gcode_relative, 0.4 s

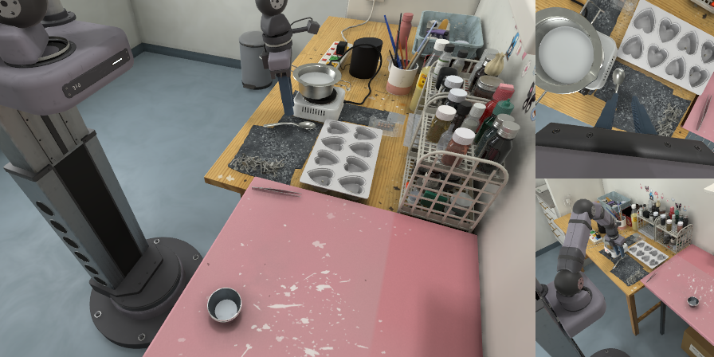R 481 315 87, 17 5 -98, 30 -95 1, 32. Camera 726 -419 581, -28 65 -71, 92 38 -1

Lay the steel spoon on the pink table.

G91 G1 X-3.3 Y23.9 Z-38.7
